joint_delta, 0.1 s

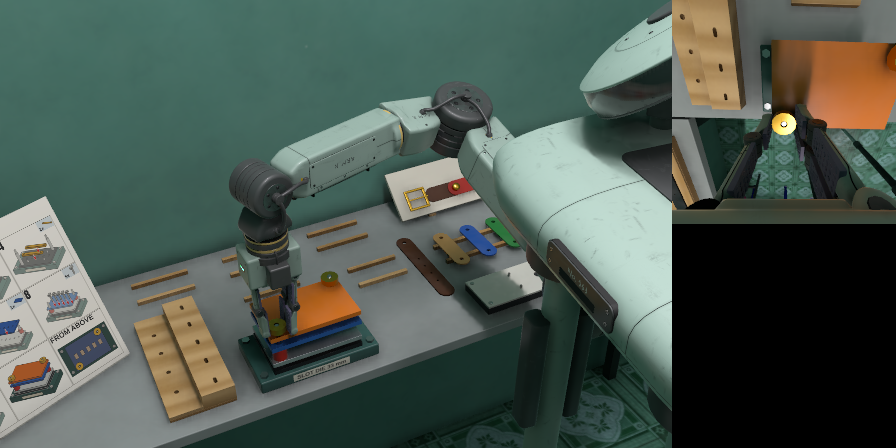R joints -5 109 -84 107 -70 90 105, 449 411 902, 0 0 -100, 15 -99 0, 27. Torso joints 593. Base. Camera -557 571 1774, 80 -21 -57, -29 -96 -5

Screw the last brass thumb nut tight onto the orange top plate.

R500502502497501501783494 T499 B500500500
